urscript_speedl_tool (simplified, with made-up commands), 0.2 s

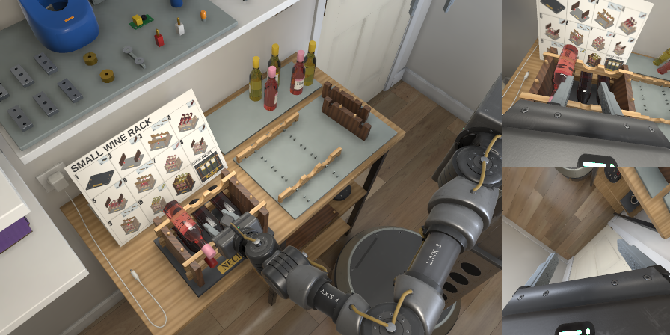R 594 925 1219, 0 100 0, -99 0 -15, 110. L -83 996 478, -56 52 64, 75 0 66, 48. Base. Camera 1216, 0 84 54, 100 0 0

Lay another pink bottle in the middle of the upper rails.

right: speedl(in_tool([0.000, 0.000, 0.000, 0.00, 0.00, 0.00]), a=5)
right: rq_move(0)
left: speedl(in_tool([0.079, 0.199, 0.105, 0.02, -0.15, -0.01]), a=5)
left: rq_move(144)
set_base([0.000, 0.000, 0.00])
